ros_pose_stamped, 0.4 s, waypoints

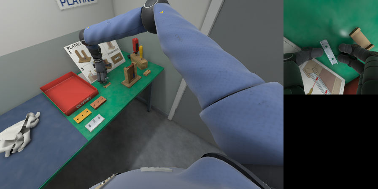R 876 166 3, 1 0 -100, -99 15 -1, 36, tips 0 -30 159, 15 28 160, -15 29 160. Base. Camera 134 -15 619, 64 -12 -76, -18 -98 0
pose: {position: {x: 0.8764, y: 0.1657, z: 0.0028}, orientation: {x: -0.653, y: 0.757, z: -0.001, w: 0.003}}
gripper: {position: 0.0360}
thumb: {thumb_x: 0.0000, thumb_y: -0.0300, thumb_z: 0.1585}
index: {index_x: 0.0152, index_y: 0.0284, index_z: 0.1601}
middle: {middle_x: -0.0152, middle_y: 0.0286, middle_z: 0.1601}
base: {forward: 0.0000, left: 0.0000, turn_left: 0.000}

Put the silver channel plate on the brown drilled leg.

pose: {position: {x: 0.8653, y: 0.1610, z: 0.0024}, orientation: {x: -0.664, y: 0.748, z: 0.000, w: 0.003}}
gripper: {position: 0.0363}
thumb: {thumb_x: 0.0000, thumb_y: -0.0295, thumb_z: 0.1585}
index: {index_x: 0.0152, index_y: 0.0281, index_z: 0.1602}
middle: {middle_x: -0.0152, middle_y: 0.0290, middle_z: 0.1600}
